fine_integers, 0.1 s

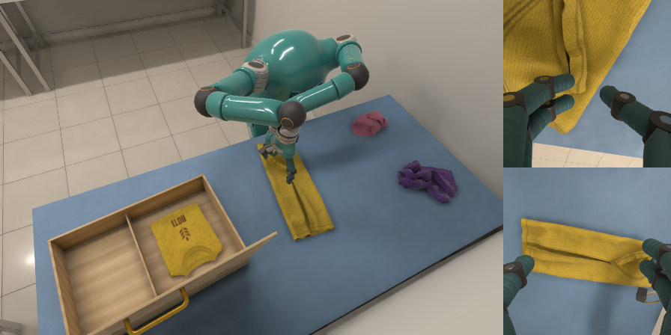R 492 -358 270, -3 -1 -100, -100 -6 3, 105, tips 0 -62 146, 12 61 147, -12 61 147. L 307 -258 62, -1 -8 -100, 21 -97 8, 24, tips 0 21 146, 12 -20 147, -12 -20 146. Base. Camera 910 -725 1030, -49 31 -82, 47 88 5
49154,-35788,27034,22724,-21303,-225,10528,0,-6166,14574,1151,6073,14708,-1151,6071,14716,30668,-25799,6243,30428,3248,-217,2409,0,2118,14568,1152,-1997,14684,-1152,-2006,14640,0,0,0

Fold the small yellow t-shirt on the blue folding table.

49153,-35790,27029,22723,-21304,-224,10591,0,-6236,14568,1151,6112,14701,-1152,6111,14709,30704,-25597,8034,30437,3245,-222,2927,0,2375,14568,1151,-2330,14683,-1151,-2166,14637,-7,-7,0
